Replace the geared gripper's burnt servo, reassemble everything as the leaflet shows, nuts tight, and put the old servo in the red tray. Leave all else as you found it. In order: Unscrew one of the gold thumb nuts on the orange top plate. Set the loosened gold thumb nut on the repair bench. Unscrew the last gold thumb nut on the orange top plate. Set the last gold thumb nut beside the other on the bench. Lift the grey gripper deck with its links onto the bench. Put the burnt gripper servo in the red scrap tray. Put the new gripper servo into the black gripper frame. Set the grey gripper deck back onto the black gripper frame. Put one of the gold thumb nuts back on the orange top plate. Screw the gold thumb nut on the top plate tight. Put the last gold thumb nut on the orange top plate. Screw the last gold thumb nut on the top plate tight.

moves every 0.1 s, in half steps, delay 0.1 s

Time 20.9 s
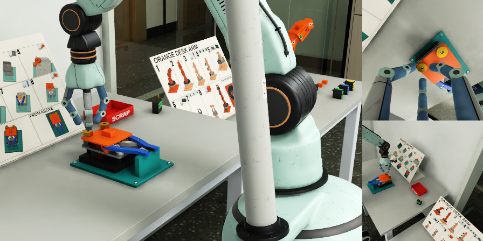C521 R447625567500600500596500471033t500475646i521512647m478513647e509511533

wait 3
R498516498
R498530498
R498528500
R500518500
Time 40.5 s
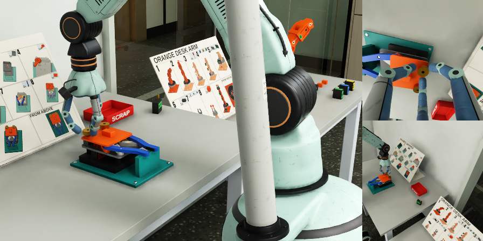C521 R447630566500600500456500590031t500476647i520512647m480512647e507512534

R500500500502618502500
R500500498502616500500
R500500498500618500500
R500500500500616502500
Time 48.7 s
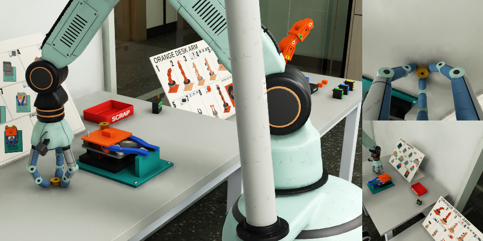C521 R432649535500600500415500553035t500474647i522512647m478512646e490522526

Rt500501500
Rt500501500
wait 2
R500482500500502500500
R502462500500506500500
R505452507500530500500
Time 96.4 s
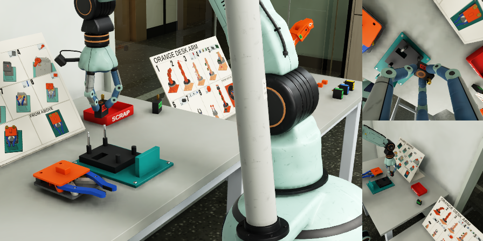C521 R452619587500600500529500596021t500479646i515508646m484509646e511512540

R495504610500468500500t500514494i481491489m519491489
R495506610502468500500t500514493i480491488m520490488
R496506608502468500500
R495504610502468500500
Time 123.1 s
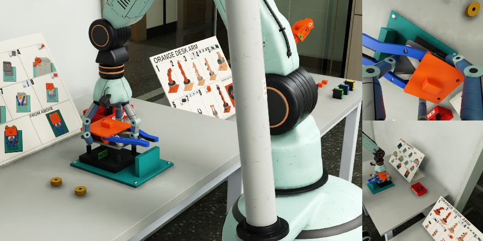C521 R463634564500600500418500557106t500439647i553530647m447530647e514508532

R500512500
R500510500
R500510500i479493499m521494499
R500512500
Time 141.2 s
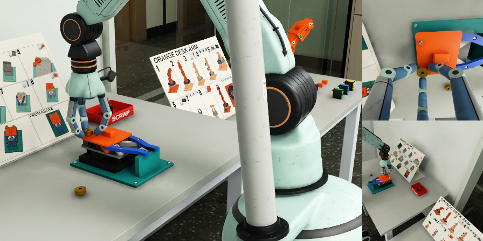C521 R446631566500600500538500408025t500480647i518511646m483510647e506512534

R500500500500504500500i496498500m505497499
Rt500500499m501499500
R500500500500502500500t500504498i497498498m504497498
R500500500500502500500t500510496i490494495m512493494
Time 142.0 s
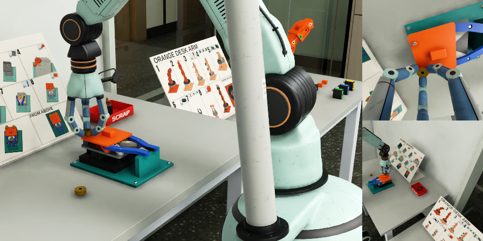C521 R446631566500600500499500400019t500482646i516509646m486509646e506512534

R502500500500616500500t500514493i484491491m516489490
R502498500500616500500t500515493i483490490m518488489
R502498498500616500500t500516492i482489489m519488488
R500498498500618500500m520488488
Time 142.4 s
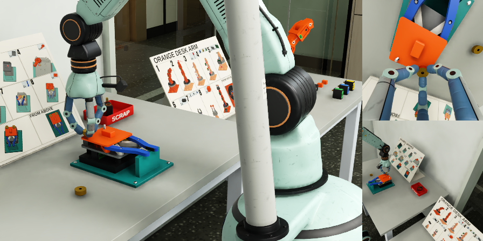C521 R446631566500600500421500438019t500482646i515509646m485509646e506512534

R500498498500616500500
R502498498500616500500
R500498498500618500500
R500498498500618500500
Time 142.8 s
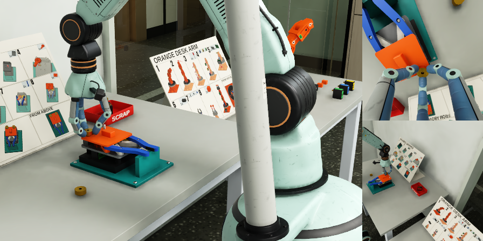C521 R446631566500600500403500523019t500482646i515509646m485509646e506513534

R501498496502616502500
R501498496502616502500
R498498498500616500500
R498500498500616500500
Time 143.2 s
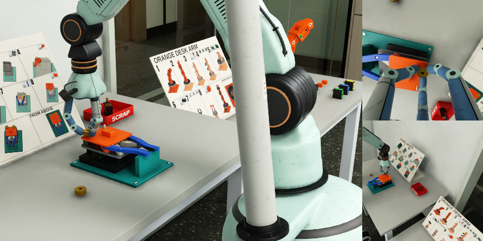C521 R447631566500600500456500590019t500483646i515509646m485509647e506513534

R498498498502618502500
R498498498502618502500
R498500498500618502500
R498498500500618502500
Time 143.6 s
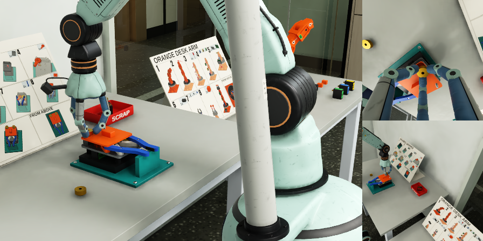C521 R447631566500600500543500590019t500483646i515510646m485509646e506513534

R498498500502618500500
R498500500502616500500
R498500500502616502500
R498498500502618502500
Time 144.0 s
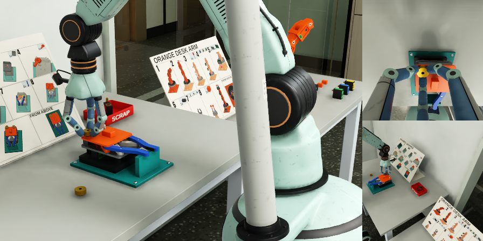C521 R447631566500600500597500523019t500483646i515509646m485509646e506512534

R498498500500608500500
R500500500500568500500
hold
R500498500500504500500t500512495i484490491m516488490
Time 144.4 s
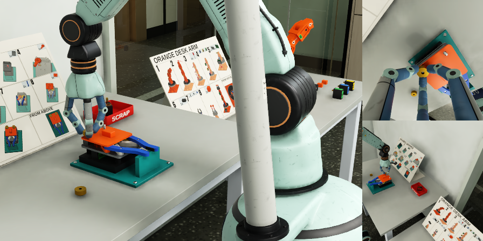C521 R446631566500600500596500472019t500483646i516509646m486509646e506513534

Rt500510496i487492493m513490492
Rt500508497i490494495m510493494
Rt500503498i496498498m504498498
R500500502500490500500t500500499i501501500m500501500
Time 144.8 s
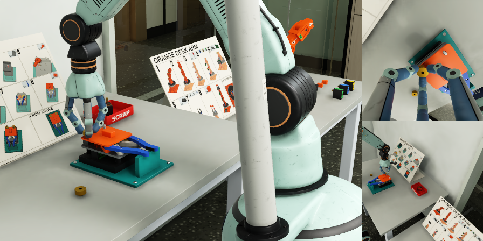C521 R447631566500600500596500472020t500482646i516509646m485509647e506513534

R500496502500448500500t500497500i502501500m498502500
R500494500500406500500t500496500i504501500m497502500
R500496500500386498500
R500498500500384498500t500499500i502501500
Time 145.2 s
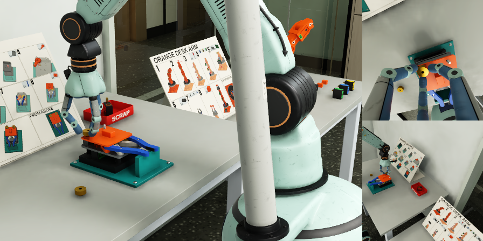C521 R447630566500600500595500531027t500478646i519511646m482511647e506512534

R500500500498382500500t500499500m498501500
R500500500498382500500
R500500500500384498500m498500500
R500500500500382498500t500499500
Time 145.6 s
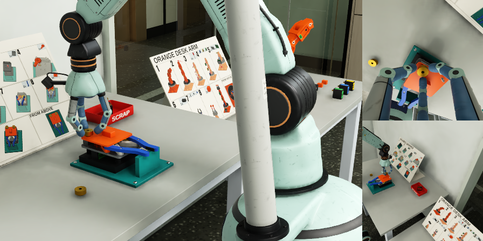C521 R446630566500600501535499594030t500477646i520512646m480512647e506512534

R500500500498382500500
R500500500498384500500
R500500500498384498500
R500500500500382498500
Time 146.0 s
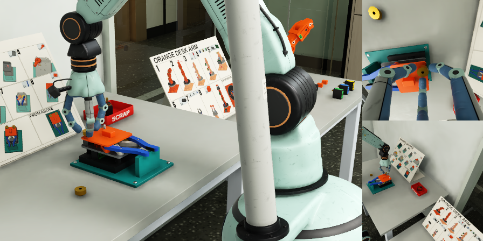C521 R447630566500600500449500586031t500476646i520512646m480512647e506512534

R500500500500382500500
R500500500498384500500
R500500500498382498500
R500500500500382498500
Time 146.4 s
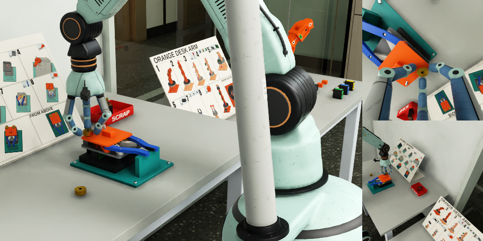C521 R446630566500600500401500513031t500476646i520512646m480512647e507512534

R500500500500384498500
R500500500498382498500
R500500500498382500500
R500500500500384500500
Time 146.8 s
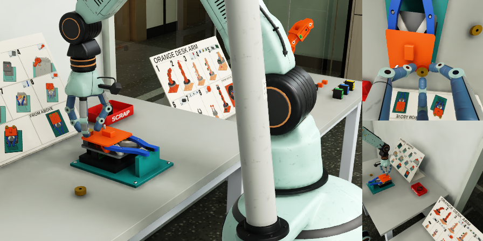C521 R446630566500600500428500430031t500476646i520512646m480512647e507512534

R500500500500384500500
R500500500500384498500
R500504500500382498500
R500506500498392500500
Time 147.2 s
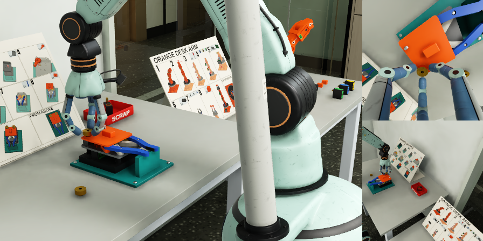C521 R446630566500600501509501400031t500476646i520512646m480512647e506512534

R500504500498432500500
R500502500500476500500
hold
hold
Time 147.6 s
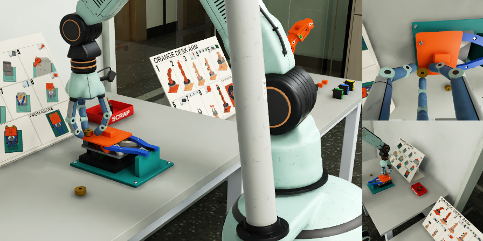C521 R446631566500600500539500408031t500476646i520512646m480512647e506513534

R500500500500502500500t500504500i496498500m505497499
hold
R500500500500504500500t500504500i496498500m505497500
Rt500504500i496497500m504498500
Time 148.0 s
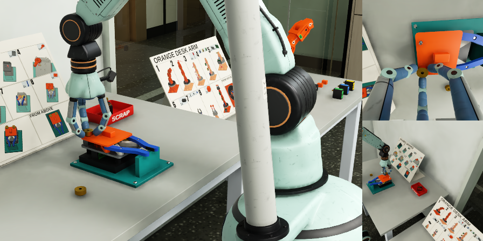C521 R446631566500600500537500407023t500480646i517510646m483509646e506513534

R500500500500502500500t500499500i496497500m499500500
R500500500500504500500t500504498i494496497m506497497
Rt500510495i488493493m512493493
R500500500500510500500t500512495i486493492m515492492
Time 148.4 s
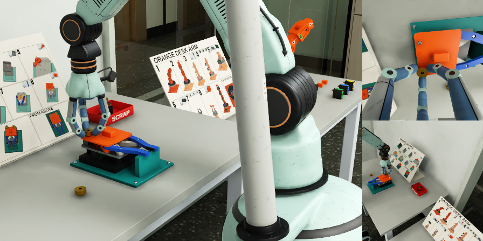C521 R446631566500600500535500406020t500481646i515509646m485509646e506513534

R500500500500552500500m513492493
R500500500502594500500
R500498500502612500500t500511495i486492492m514492493
R500498500500618502500t500512494i484491490m516492491
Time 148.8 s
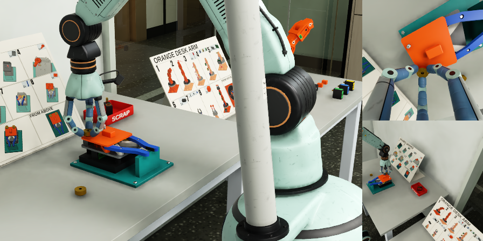C521 R446631566500600501476501403019t500481646i515509646m485508646e506513534

R500500500500616502500t500514493i482490489m518491489
R502500500500618500500t500515493i481489489m519490489
R500498498500618500500i482489489
R500498498502616500500
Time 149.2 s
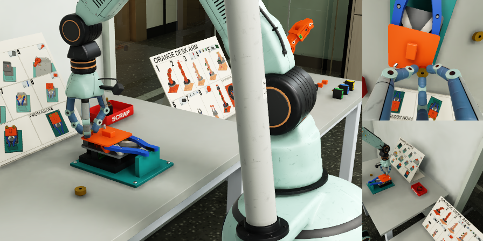C521 R446631566500600500409500458019t500482646i515509646m485508646e506513534

R500500498502616500500
R500500498500616502500
R500498498500616502500
R500498498502616500500
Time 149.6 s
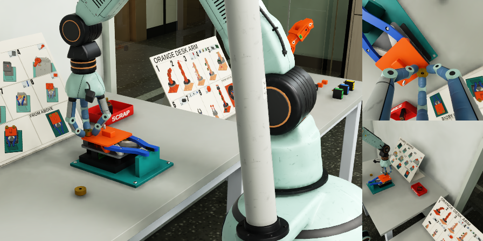C521 R446631566500600500410500544019t500482646i515509646m485508646e506513534

R500500498502616500500
R500500498502616502500
R500498498500618502500
R498498498500618502500
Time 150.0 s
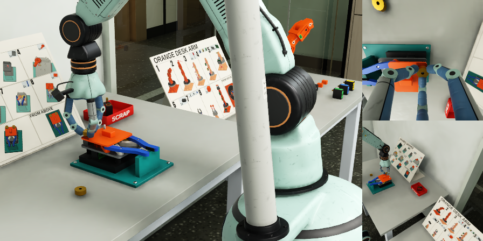C521 R447631566500600500478500598019t500482646i515509646m485508646e506513534

R498500498502616502500
R498500498502616502500
R498500500500618500500
R498500500500618500500
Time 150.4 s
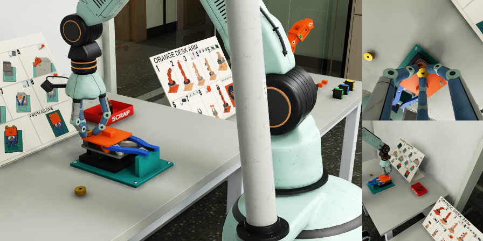C521 R447631566500600500562500578019t500482646i515509646m485508646e506513534

R498498500502616502500
R498500500502616502500
R500500500502618500500
R500500500500610500500
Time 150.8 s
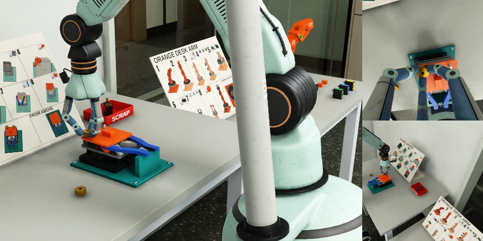C521 R447631566500600500600500501019t500482646i515509646m485508646e506513534

R500500500500568500500
R500498500500524500500
Rt500511495i484490490m516492491
Rt500508496i486492492m513494493
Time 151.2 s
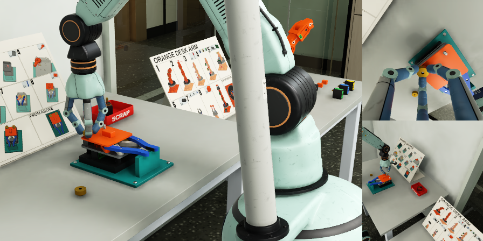C521 R447631566500600500596500471019t500482646i516509646m485508646e506513534

hold
Rt500509496
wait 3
Rt500505498i493496497m507497497
R500498500500490500500t500500499i499500500m501500500
R500494500500448500500t500498500i502501500m498501500
R500494500500404500500t500496500i503501500m497502500
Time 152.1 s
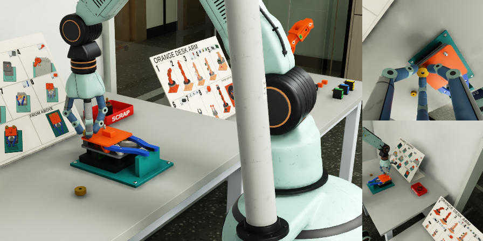C521 R446631566500600500599500488023t500481646i517511647m483509647e506512534

R500496502500388500500
R500498502500382498500t500499500
R500500500500382498500i501501500m498501500
R500500498498384498500t500499500i501501500m498501500
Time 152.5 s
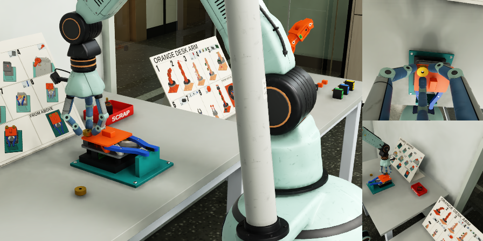C521 R446630566500600501573499569027t500478646i519511647m482511646e506512534

R500500500498382500500t500499501i501501500
R500500500498382500500i501500500
R502500500500382498500t500499500i501500500
R500500500500382498500t500499500
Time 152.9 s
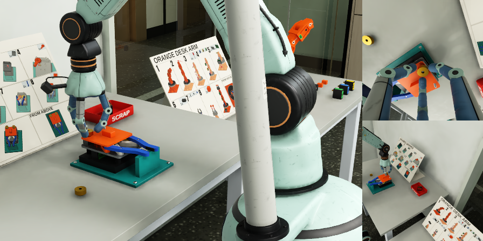C521 R447630566500600501491499600030t500477647i520512647m480511646e507512534

R500500500498382500500
R500500500498384500500
R500500500498382498500
R500500500500382498500
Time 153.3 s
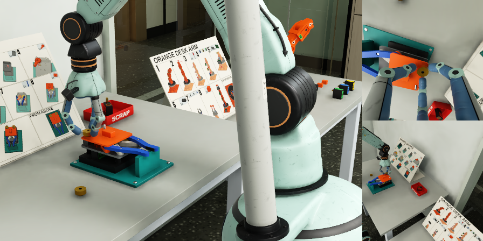C521 R447630566500600500417500555031t500476646i520512647m480511646e507512534

R500500500500384500500
R500500500498382498500
R500500500498382498500
R500500500500382500500
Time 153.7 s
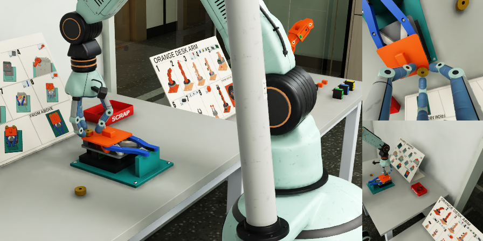C521 R447630566500600500405500469031t500476646i520512647m480511646e506512534

R500500500500382500500
R500500500500380498500
R500500500500384498500
R500500500498384498500
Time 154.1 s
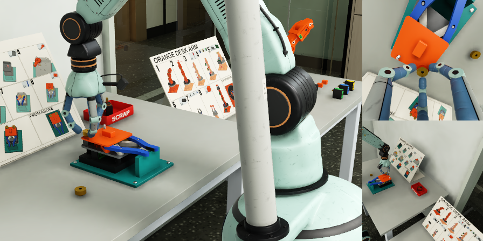C521 R447630566500600501465501406031t500476646i520512647m480511646e507512534

R500504500498384498500
R500506500500390500500
R500504500500432500500
R500502500500476500500
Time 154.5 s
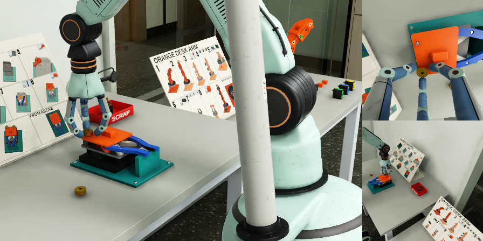C521 R447631566500600500536500407031t500476646i520512647m480511646e506512534

hold
hold
Rt500505500i495497500m504498500
R500500500500502500500
R500500500500504500500t500505500m504498500
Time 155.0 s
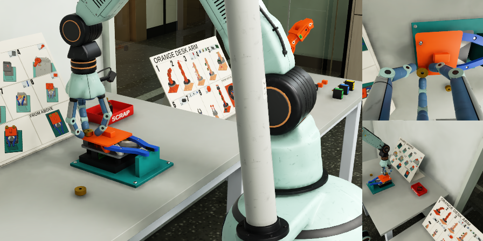C521 R447631566500600500538500407027t500479647i518511647m482511646e506513534

Rt500499500i495497500m504498500
R500500500500502500500t500499500i499500500m504498500
R500500500500504500500t500505498i494497497m504497498
Rt500512495i487493492m512493493
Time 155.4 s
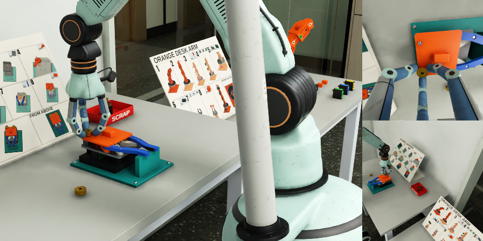C521 R447631566500600500536500407023t500479647i516509648m484509647e506513534

R500500500500510500500t500513494i484491491m514492491
R500500500500550500500t500512495i485492492
R500498500500594502500
R500498500502614502500i484493491m513491492
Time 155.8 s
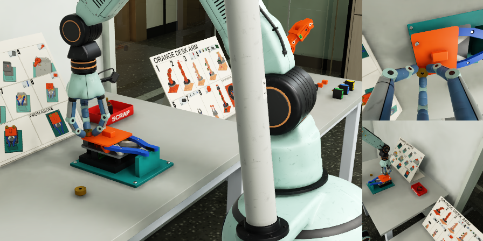C521 R447631566500600500509500400019t500482646i516508646m486509646e506513534

R500498500502616500500t500513494i482492490m515490491
R500498500500616500500t500514493i480491488m517488489
R500500500500618502500t500515493i479491488m518488489
R500498500500616502500
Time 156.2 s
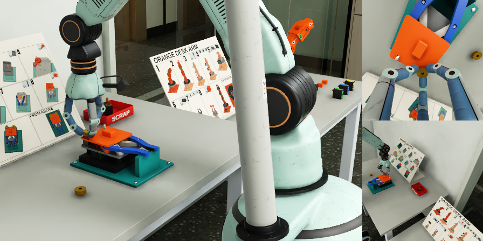C521 R447631566500600500428501430019t500482646i515508646m485509646e506513534

R500498500500616500500
R500500500500616500500
R500498500502616502500
R500498500502616502500
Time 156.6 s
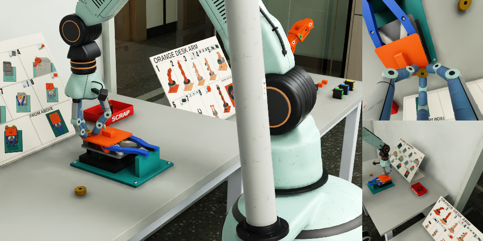C521 R446631566500600500401500512019t500482646i515508646m485509646e506513534

R500498500500618500500
R500498500500616500500i479492488m519488488
R500500500502616502500
R502498500502616502500
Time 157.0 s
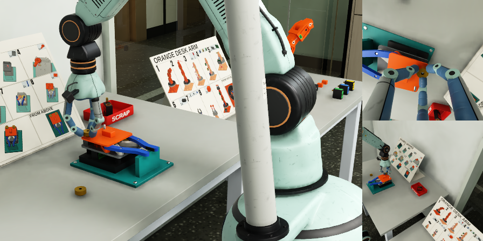C521 R446631566501600500447500585019t500482646i515508646m485510646e506513534

R502498500500618500500
R500500500500618500500
R500498500502616502500
R502498500502616502500i478493488m518486488
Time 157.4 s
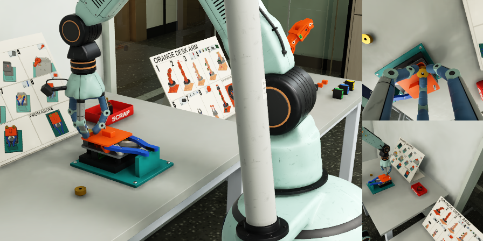C521 R446631566500600500533500594019t500483646i515508646m486510646e506513534

R502500500500616500500
R500500498500616500500i476496488
R500498498502618500500i476498488m516484488
R502498498502618500500i475499488m515481488
